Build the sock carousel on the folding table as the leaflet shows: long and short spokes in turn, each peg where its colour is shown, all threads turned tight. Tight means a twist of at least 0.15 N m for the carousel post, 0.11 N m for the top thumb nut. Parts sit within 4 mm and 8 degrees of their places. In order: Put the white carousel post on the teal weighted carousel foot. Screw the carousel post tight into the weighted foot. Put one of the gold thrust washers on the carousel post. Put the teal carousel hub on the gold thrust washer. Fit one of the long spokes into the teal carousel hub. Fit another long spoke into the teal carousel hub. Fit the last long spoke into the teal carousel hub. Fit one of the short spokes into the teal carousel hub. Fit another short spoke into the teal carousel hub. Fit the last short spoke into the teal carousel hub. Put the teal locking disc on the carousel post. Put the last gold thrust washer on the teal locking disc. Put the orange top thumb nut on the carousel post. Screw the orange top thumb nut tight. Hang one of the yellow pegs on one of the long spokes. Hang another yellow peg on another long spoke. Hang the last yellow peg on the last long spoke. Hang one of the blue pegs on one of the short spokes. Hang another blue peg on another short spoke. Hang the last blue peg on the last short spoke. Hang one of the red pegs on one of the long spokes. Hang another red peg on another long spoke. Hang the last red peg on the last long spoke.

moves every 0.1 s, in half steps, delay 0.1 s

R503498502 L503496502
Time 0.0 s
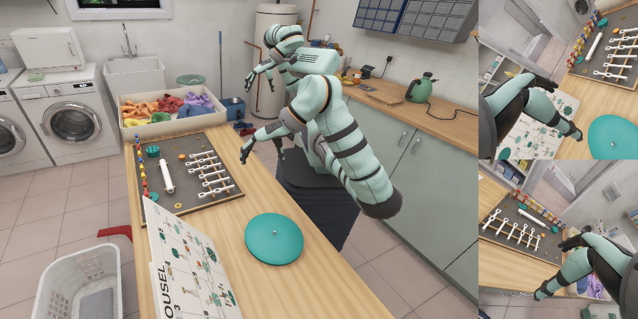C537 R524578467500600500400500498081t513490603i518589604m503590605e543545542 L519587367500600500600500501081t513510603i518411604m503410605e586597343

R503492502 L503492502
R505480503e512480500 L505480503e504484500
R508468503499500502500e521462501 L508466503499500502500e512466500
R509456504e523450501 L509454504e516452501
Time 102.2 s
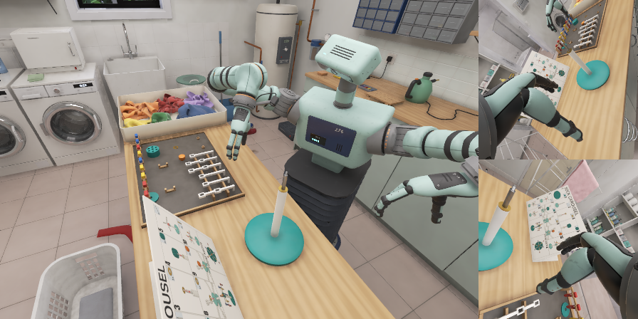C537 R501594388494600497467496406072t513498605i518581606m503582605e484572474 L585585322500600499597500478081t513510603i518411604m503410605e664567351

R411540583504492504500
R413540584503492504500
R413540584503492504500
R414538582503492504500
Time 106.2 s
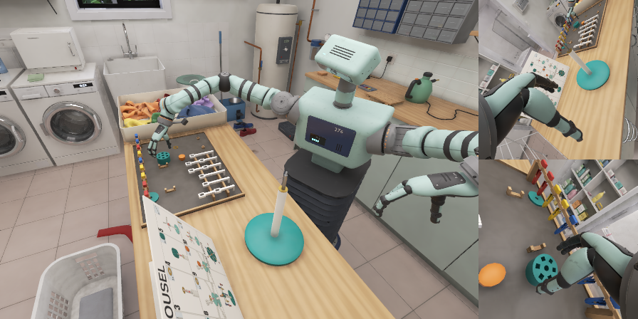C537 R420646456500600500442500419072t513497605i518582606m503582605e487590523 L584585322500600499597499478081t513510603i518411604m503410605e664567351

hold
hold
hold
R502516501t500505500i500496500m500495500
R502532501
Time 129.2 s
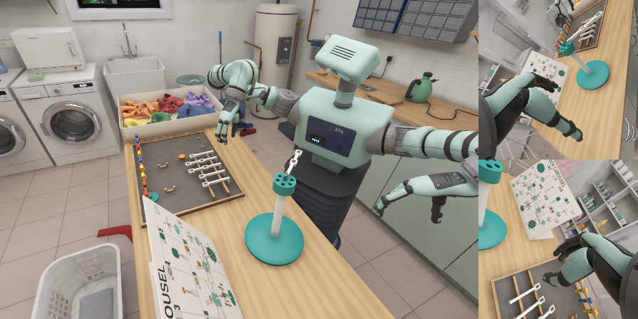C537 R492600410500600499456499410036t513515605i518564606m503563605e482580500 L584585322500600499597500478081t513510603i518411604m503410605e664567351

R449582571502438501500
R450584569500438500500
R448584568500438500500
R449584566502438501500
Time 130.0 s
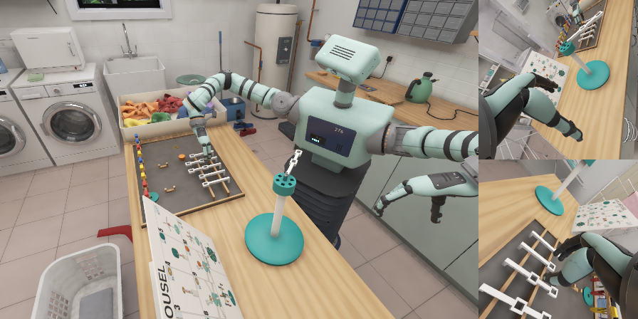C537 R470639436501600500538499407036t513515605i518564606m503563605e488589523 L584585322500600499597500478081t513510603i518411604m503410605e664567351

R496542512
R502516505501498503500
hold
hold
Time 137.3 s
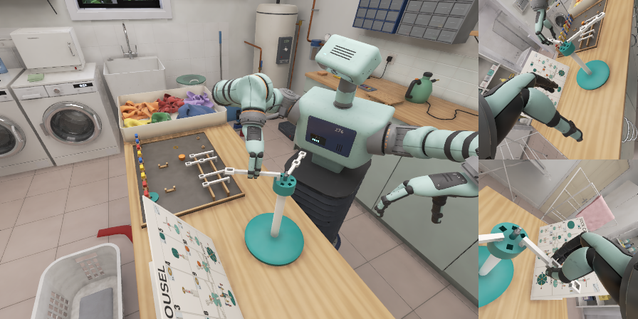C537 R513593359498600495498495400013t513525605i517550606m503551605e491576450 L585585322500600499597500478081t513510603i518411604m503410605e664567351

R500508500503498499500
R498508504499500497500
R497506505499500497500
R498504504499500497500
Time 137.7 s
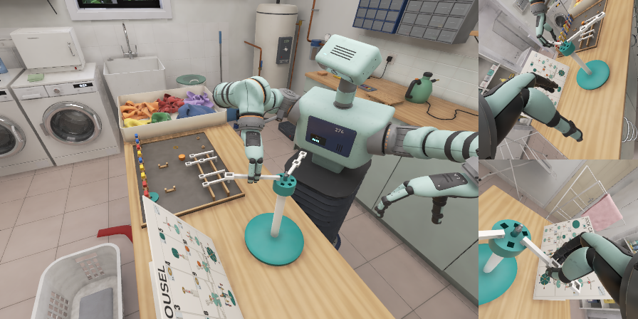C537 R513595359499600496499496400013t513525605i517550606m503551605e491577450 L585585321500600499597500478081t513510603i518411604m503410605e664567351

hold
hold
hold
hold
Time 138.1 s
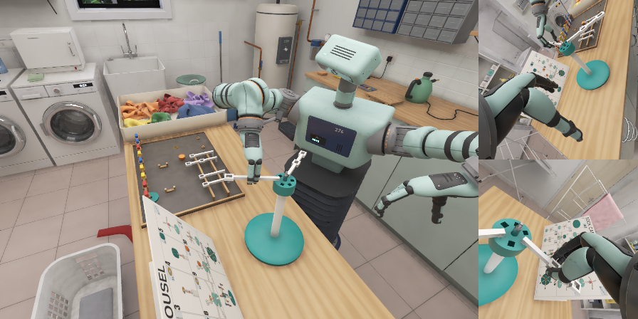C537 R513596359500600496499496400013t513525605i517550606m503551605e491578450 L585585321500600499597500478081t513510603i518411604m503410605e664567351

hold
R499496506
hold
hold
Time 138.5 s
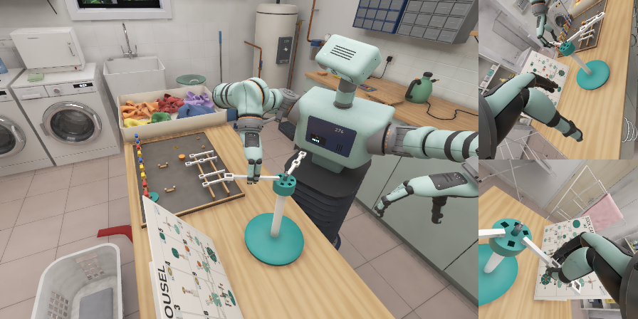C537 R513596359500600496499496400013t513525605i517550606m503551605e491578450 L585585321500600499597500478081t513510603i518411604m503410605e664567351

hold
Rt501510498i500493498m500497499
Rt500501500i500499500m500499500
Rt500499500i500501500m500501500
Rt500499500i500502500m500502500
Rt500499500i500502500m500503500
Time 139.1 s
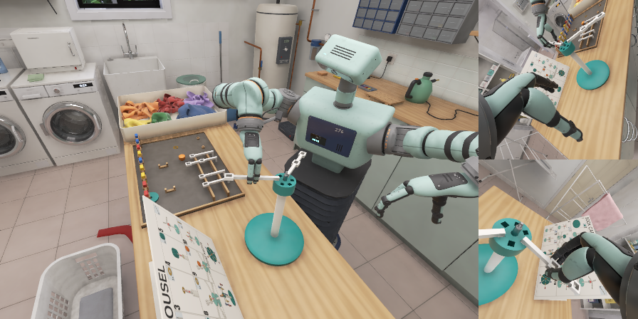C537 R513596359500600496498496400017t513523605i517552606m503552606e491578450 L585585321500600499597500478081t513510603i518411604m503410605e664567351

Rt500498500i500503500m500503500
Rt500493499i500510499m500508499
Rt500492499i500511499m500509499
Rt500494500m500508500
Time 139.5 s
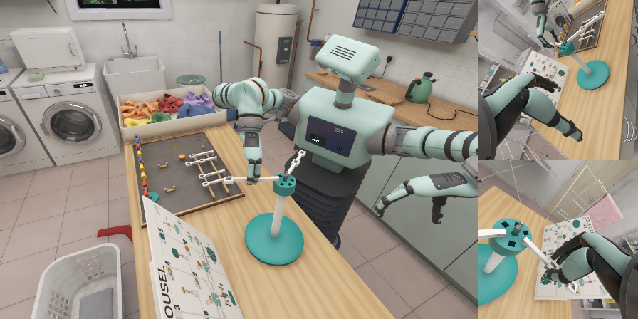C537 R513596359500600496499496400023t513520605i517556606m503556605e491578450 L585585321500600499597500478081t513510603i518411604m503410605e664567351

Rt500498500
Ri500501500
hold
R501498512500508500500
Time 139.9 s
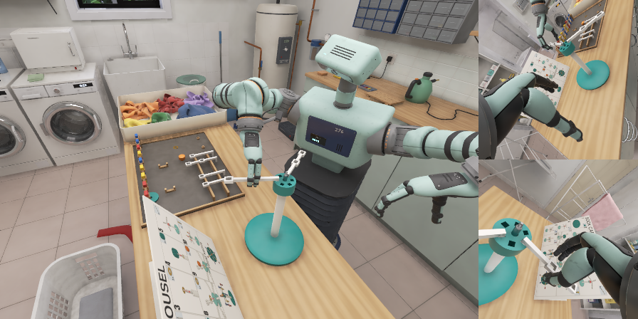C537 R513596359500600496499496400036t512515604i518564605m503564605e491578450 L585585321500600499597500478081t513510603i518411604m503410605e664567351

R503502526500520500500
R506502537500534500500
R512498544500542500500
R517496547500548500500
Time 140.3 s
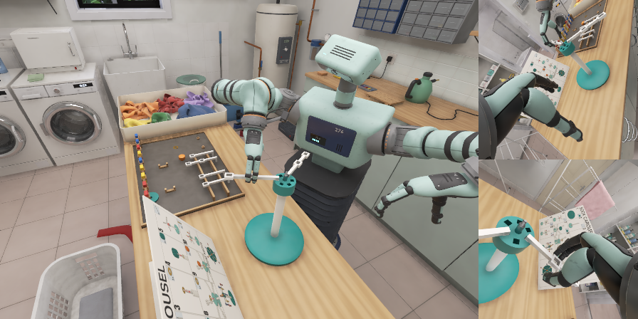C537 R514596366499600496475496403036t512515604i518564605m503564605e489573455 L585585321500600499597500478081t513510603i518411604m503410605e664567351

R525496548500554500500
R537494547503560499500
R546496543503562499500
R554496536502564501500
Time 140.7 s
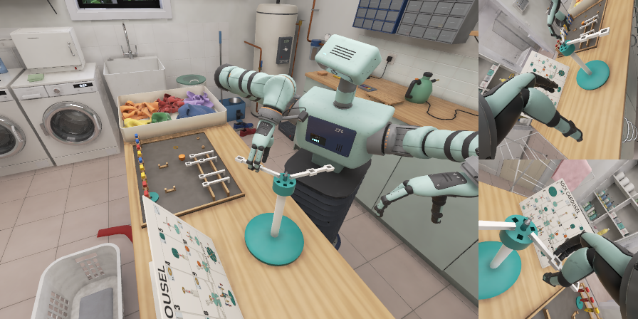C537 R521596376498600497436496423036t512515604i518564605m503564605e495560457 L585585322500600499597500478081t513510603i518411604m503410605e664567351

R558496527500566500500
R560496519500564500500
R560494510502562501500
R555494501502556501500
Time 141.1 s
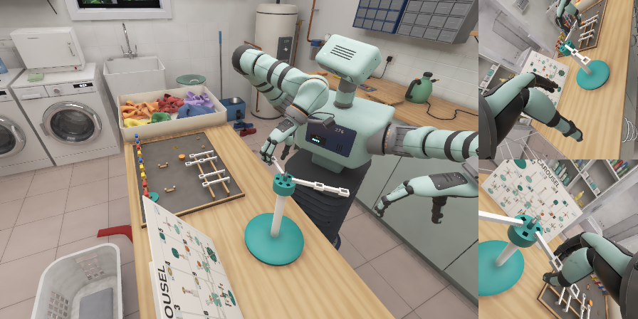C537 R532596380497600498410496457036t512515604i518564605m503564605e508547453 L585585321500600499597500478081t513510603i518411604m503410605e664567351

R550496494500550500500
R540496491500546500500
R532496489500538500500
R521480493500526500500
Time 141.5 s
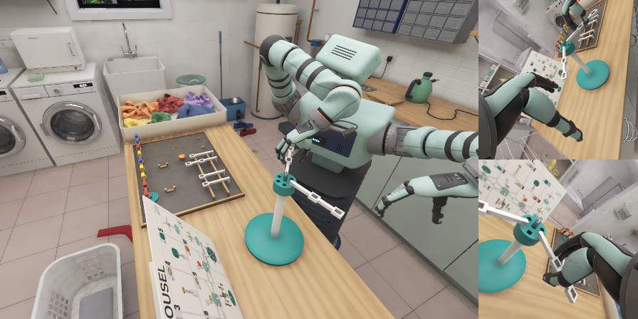C537 R543596377496600500400496497036t512515604i518564605m503564605e534538443 L585585321500600499597500478081t513510603i518411604m503410605e664567351

R507450499
R475442519500488500500e470492528
R433456545501462498500
R402476561501448498500
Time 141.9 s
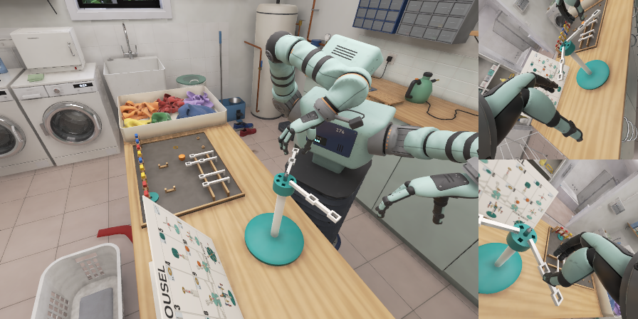C537 R540587379496600501400496493036t512515604i518564605m503564605e534536446 L585585321500600499597500478081t513510603i518411604m503410605e664567351

R388492567501442498500
R390502568501440498500
R393506570502440501500e376590608
R399516572502438501500
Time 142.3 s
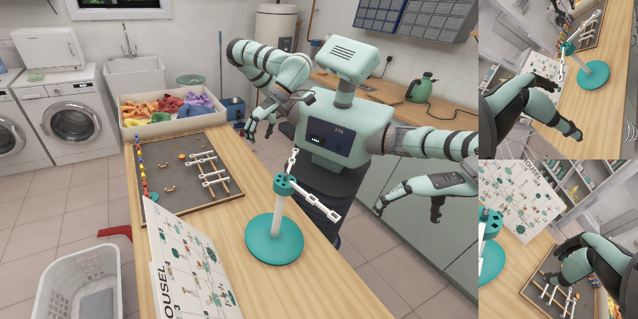C537 R513586395497600499416497445036t512515604i518564605m503564605e497550473 L584585322500600499597500478081t513510603i518411604m503410605e664567351

R405532578503438499500
R414548582503440499500
R426562584503440499500
R435570584503440499500
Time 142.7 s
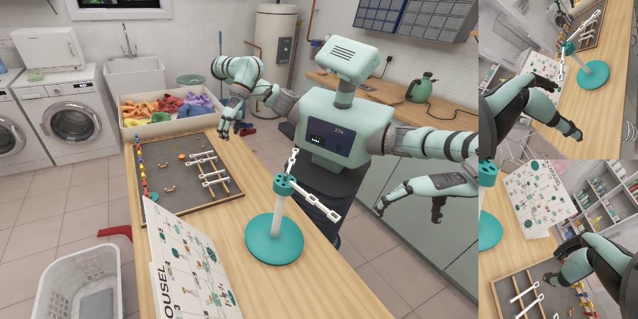C537 R493597411498600499450498413036t512515604i518564605m503564605e485571502 L584585322500600499597500478081t513510603i518411604m503410605e664567351

R441574582503442499500
R441578582503442499500
R442578580501442498500
R442576580501444498500
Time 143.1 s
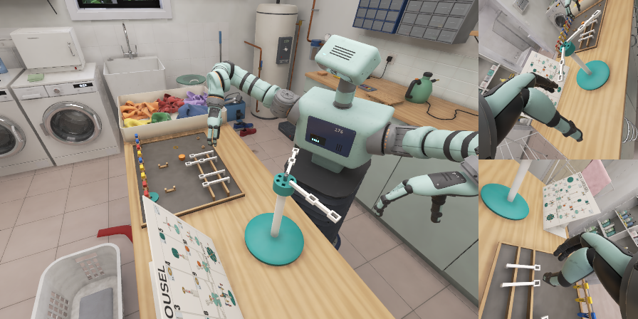C537 R481613427499600500487499401036t512515604i518564605m503564605e490577521 L584585322500600499597500478081t513510603i518411604m503410605e664567351

R442576580502442501500
R444582575502446501500
R451588567502452501500
R466584550502462501500
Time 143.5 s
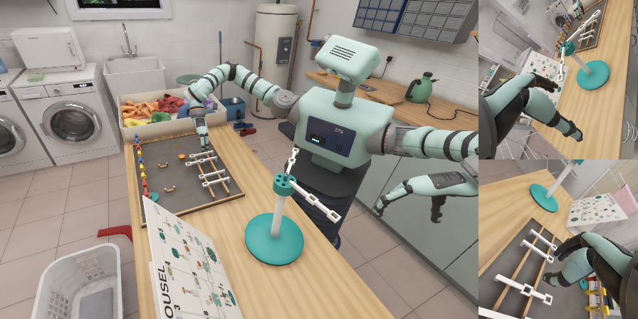C537 R467634445500600500532500405036t512515604i518564605m503564605e494579529 L584585322500600499597500478081t513510603i518411604m503410605e664567351

R484570528502480501500
R496546513502492501500
R500516504
hold
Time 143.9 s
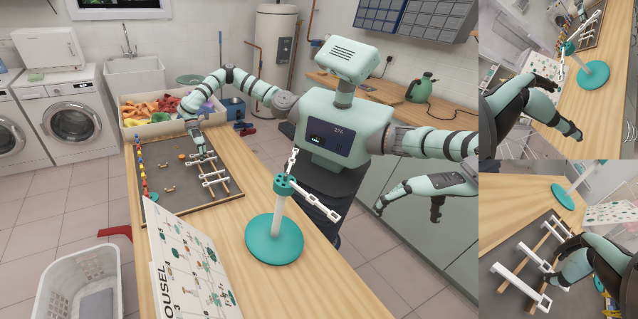C537 R464645449501600500541500409036t512515604i518564605m503564605e492581527 L584585322500600499597499478081t513510603i518411604m503410605e664567351

hold
hold
R502498501
R502500501t500503500i500497500m500497500
R503514499t500505500i500495500m500495500
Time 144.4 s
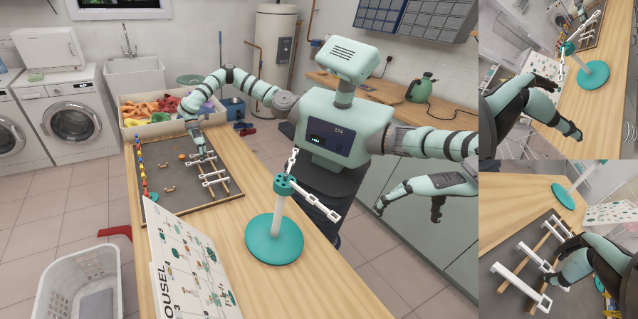C537 R464645449500600500541500409036t512515604i518564605m503564605e492581527 L584585322500600499597500478081t513510603i518411604m503410605e664567351

R505528498t500505500i500495500m500495500
R505528498t500504500i500495500m500495500
R503520499499498502500t500504500i500495500m500495500
R503510499t500504500i500495500m500495500
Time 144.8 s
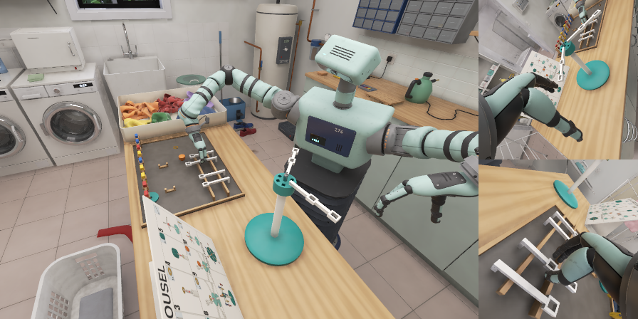C537 R465650449500600500541500409026t513520604i517559605m503559605e491583526 L584585322500600499597500478081t513510603i518411604m503410605e664567351

R502504501t500504500i500495500m500495500
R502500501t500504500i500495500m500495500
Rt500504500i500495500m500495500
Rt500502499i500498499m500499499
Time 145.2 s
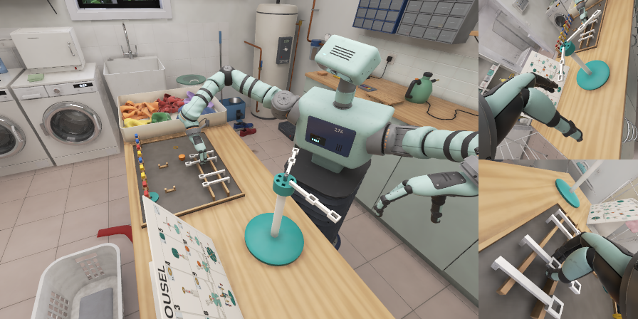C537 R465652448500600500542500409016t513524605i518553606m503553606e490583526 L584585322500600499597500478081t513510603i518411604m503410605e664567351

Rt501510497i500494498m500498498
Rt502517494i500490496m500496497
Rt502519494i499489496m500494498
Ri499488496
